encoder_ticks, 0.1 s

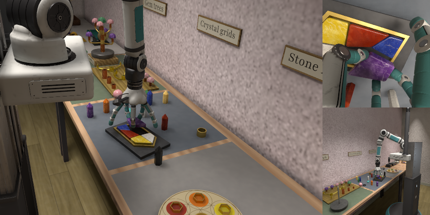R joints -42 54 120 2 6 -33, 354 264 862, 0 0 -100, 29 96 0, 53, tips 0 -35 146, 89 -29 145, 21 29 147, -20 27 146, -89 -29 146. Torso joints 867. Base. Camera 105 -775 1480, 29 84 -46, 95 -30 6
1573,2659,3410,2066,2121,1672,53,0,-35,146,89,-29,145,21,29,147,-20,27,146,-89,-29,146,867,0,0,2048

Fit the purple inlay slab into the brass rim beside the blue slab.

1575,2664,3407,2069,2118,1667,38,0,-20,140,89,-29,145,12,16,141,-12,17,141,-89,-29,146,867,0,0,2048
